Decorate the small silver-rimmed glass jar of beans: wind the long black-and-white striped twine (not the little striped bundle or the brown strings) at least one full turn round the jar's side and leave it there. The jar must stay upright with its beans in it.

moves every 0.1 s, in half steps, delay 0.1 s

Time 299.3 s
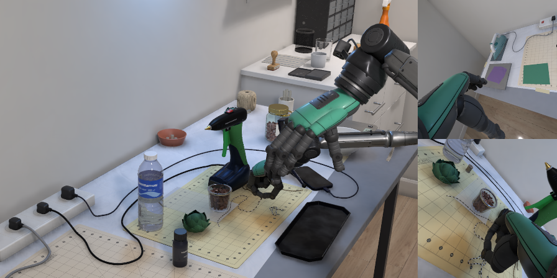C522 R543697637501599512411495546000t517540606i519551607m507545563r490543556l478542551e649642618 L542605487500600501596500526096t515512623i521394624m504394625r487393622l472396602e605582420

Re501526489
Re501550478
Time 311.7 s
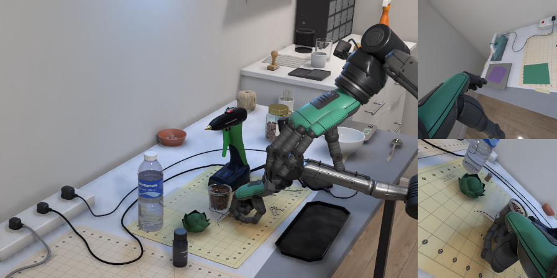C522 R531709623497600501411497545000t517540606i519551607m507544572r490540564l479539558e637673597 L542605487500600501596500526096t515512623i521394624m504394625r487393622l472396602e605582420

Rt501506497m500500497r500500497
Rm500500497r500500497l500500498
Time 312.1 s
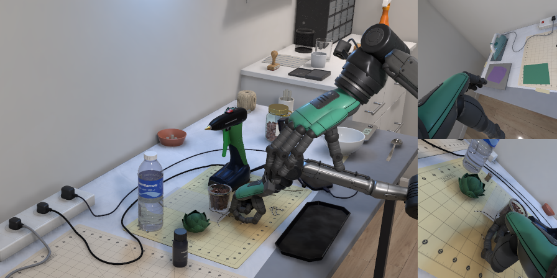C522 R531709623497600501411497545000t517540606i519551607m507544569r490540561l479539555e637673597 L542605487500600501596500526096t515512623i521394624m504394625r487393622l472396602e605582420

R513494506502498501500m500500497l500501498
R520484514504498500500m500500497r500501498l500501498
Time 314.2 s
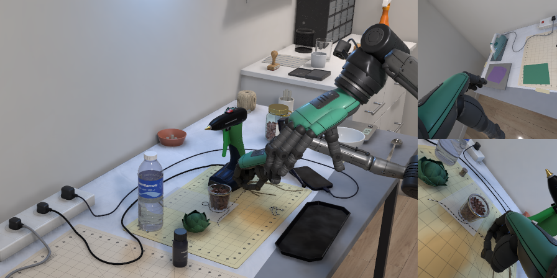C522 R532696648498598517407492536000t518541606i519551608m507545563r490543556l478542551e635664607 L542605487500600501596500526096t515512623i521394624m504394625r487393622l472396602e605582420

R440498521514494498500
R437498513515494496500
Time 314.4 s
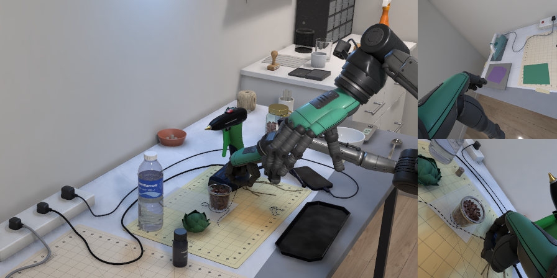C522 R526695652499598521406491533000t518541607i519551608m507545563r490543556l478542551e630661609 L542605487500600501596500526096t515512623i521394624m504394625r487393622l472396602e605582420

R440502516512496497500
R441504523510498498500
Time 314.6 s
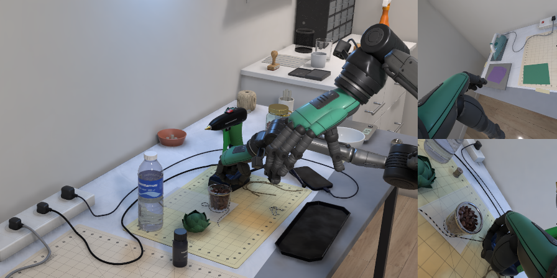C522 R518695654500596528405491531000t518541607i519551608m507545563r490543556l478542551e621656610 L542605487500600501596500526096t515512623i521394624m504394625r487393622l472396602e605582420

R440506525507498499500
R440506521504500500500
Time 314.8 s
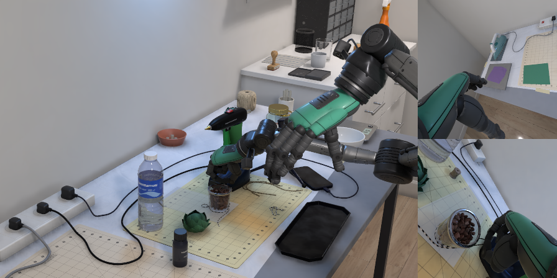C522 R512696657501595530405492530000t518541607i519551608m507545563r490543556l478542551e614654610 L542605487500600501596500526096t515512623i521394624m504394625r487393622l472396602e605582420

R437506508501502498500
R434506494
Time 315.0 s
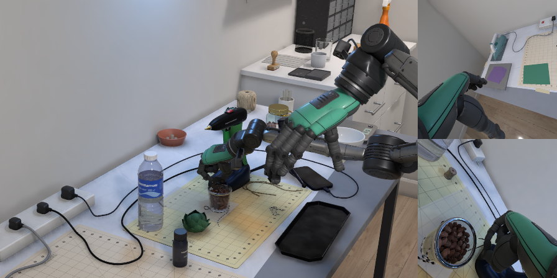C522 R508697659502595531405492530000t518541607i519551608m507545563r490543556l478542551e610652609 L542605487500600501596500526096t515512623i521394624m504394625r487393622l472396602e605582420

R437506480498504499500
R441510466496504498500
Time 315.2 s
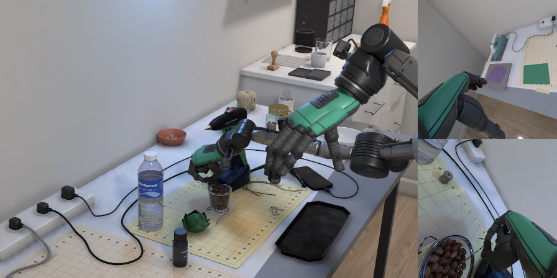C522 R501697659503595531405493531000t518541607i519551608m507545563r490543556l478542551e601650606 L542605487500600501596500526096t515512623i521394624m504394625r487393622l472396602e605582420

R449512452496504498500
R462514445496504498500
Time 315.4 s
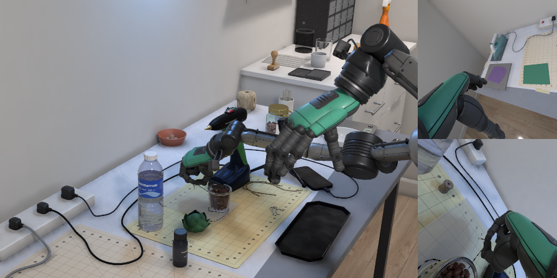C522 R496698656504596529406494533000t518541607i519551608m507545563r490543556l478542551e594649602 L542605487500600501596500526096t515512623i521394624m504394625r487393622l472396602e605582420

R479518442496504498500
R490518440496502498500
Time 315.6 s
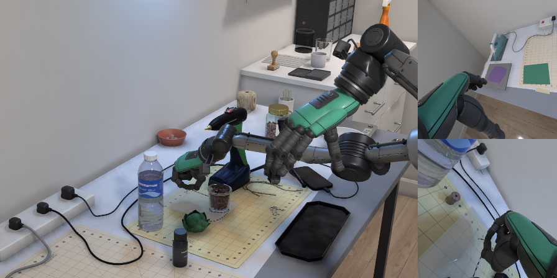C522 R491700649506596527406496535000t518541607i519551608m507545563r490543556l478542551e589650597 L542605487500600501596500526096t515512623i521394624m504394625r487393622l472396602e605582420

R505522441495502497500
R514524447495502497500
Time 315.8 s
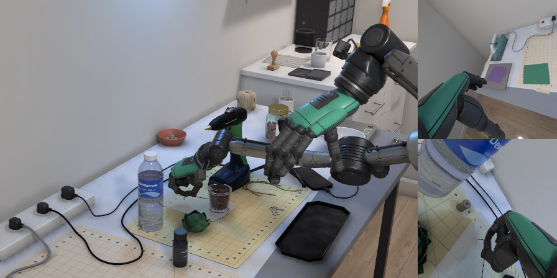C522 R490702645507596527407497535000t518541607i519551608m507545563r490543556l478542551e590651597 L542605487500600501596500526096t515512623i521394624m504394625r487393622l472396602e605582420

R517522457496502498500
R517516468496502498500
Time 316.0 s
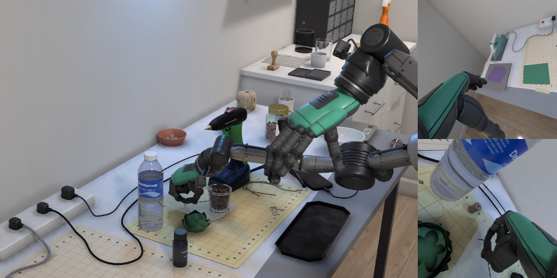C522 R492705639508597525407498536000t518541607i519551608m507545563r490543556l478542551e592654597 L542605487500600501596500526096t515512623i521394624m504394625r487393622l472396602e605582420

R512508484
R505504494
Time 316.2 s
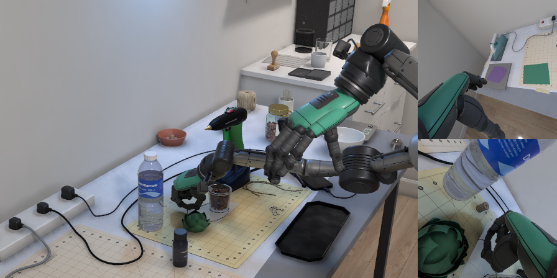C522 R493706635508597524407499537000t518541607i519551608m507545563r490543556l478542551e595656597 L542605487500600501596500526096t515512623i521394624m504394625r487393622l472396602e605582420

hold
hold
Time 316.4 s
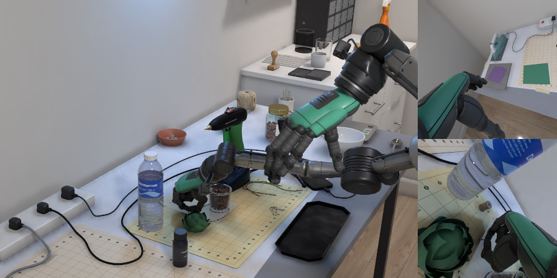C522 R494707634509597523407499537000t518541607i519551608m507545563r490543556l478542551e596657597 L542605487500600501596500526096t515512623i521394624m504394625r487393622l472396602e605582420

hold
Rt500501498i500500498m499500502r500499502l500499501
R500498500t500493500i499509500m499500504r500498506l501498505
Rt500487500i498515500m500498508r500499506l501498507
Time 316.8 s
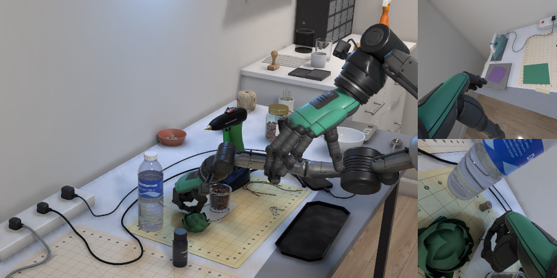C522 R494707634509597523407499537000t518540606i519551607m507545563r490543556l478542551e595657597 L542605487500600501596500526096t515512623i521394624m504394625r487393622l472396602e605582420

Rt500488501i498514501m500499508r500499504l501498506
Rt500492501m500500506r500500502l500499504
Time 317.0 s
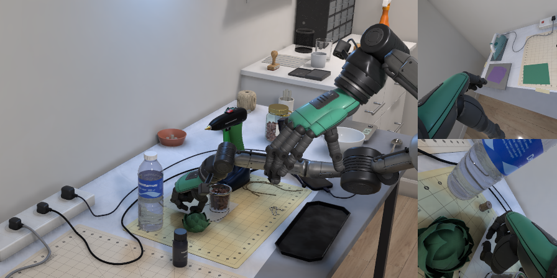C522 R494707634509597523407499537006t518532606i518562607m506543569r490541562l479540556e595657597 L542605487500600501596500526096t515512623i521394624m504394625r487393622l472396602e605582420

Rt500497500m500501504r500500502
Rm500500502r500500502
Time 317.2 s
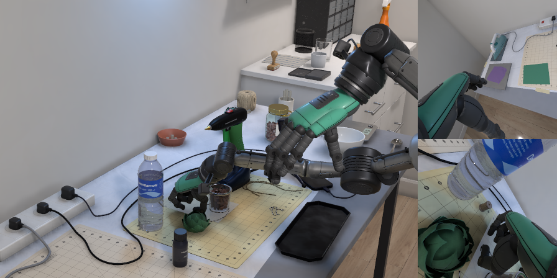C522 R494707634509597523407499537012t518528607i517567608m506543572r490541562l479539558e595657597 L542605487500600501596500526096t515512623i521394624m504394625r487393622l472396602e605582420

Rr500500502
R500498500
Rr500499501
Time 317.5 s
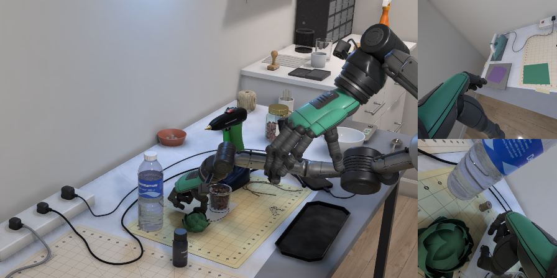C522 R494707634509597523407499537014t518527606i517567608m506543574r490541565l478539559e595657597 L542605487500600501596500526096t515512623i521394624m504394625r487393622l472396602e605582420

Rr500499501
R502496501
R502486501
R502474501
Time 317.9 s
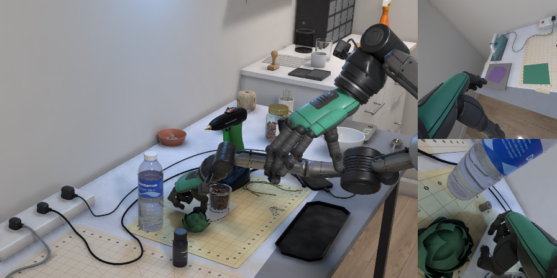C522 R494707634509597523407499537014t518527606i517567608m506543574r490540566l478539559e595657597 L542605487500600501596500526096t515512623i521394624m504394625r487393622l472396602e605582420

R500458500
R503444499
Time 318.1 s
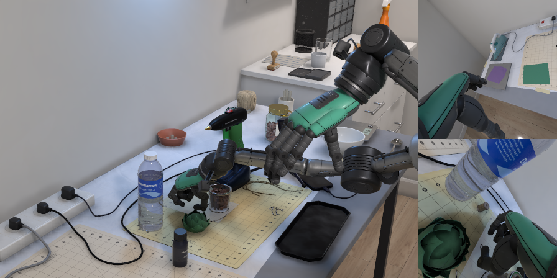C522 R494703635509597523407499537014t518527606i517567608m506543574r490540566l478539559e596656599 L542605487500600501596500526096t515512623i521394624m504394625r487393622l472396602e605582420

R505430498
R511420501
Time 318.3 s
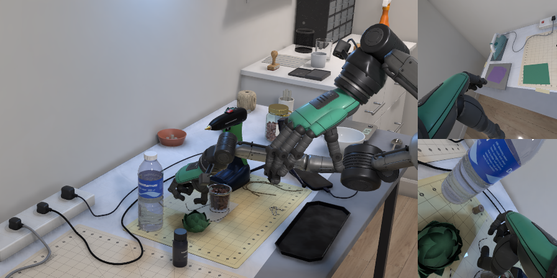C522 R494697634508597523407499537014t518527606i517567608m506543574r490540566l478539559e597654600 L542605487500600501596500526096t515512623i521394624m504394625r487393622l472396602e605582420

R520416500
R531418499
